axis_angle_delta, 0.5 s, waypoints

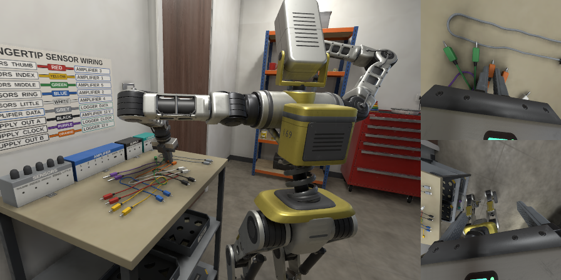R 290 -180 352, 0 0 -100, 0 -100 0, 110. L 370 422 17, 29 -17 -94, -49 -87 0, 12. Base. Camera -596 425 388, 94 -20 -27, -20 -98 4

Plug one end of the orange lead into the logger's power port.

right position: 0.0 0.0 0.0
left position: 2.4 0.2 6.9; rotation: 0.01 -0.01 1.00 13.0; gripper: 0.0
base: 0.0 0.0 0.0
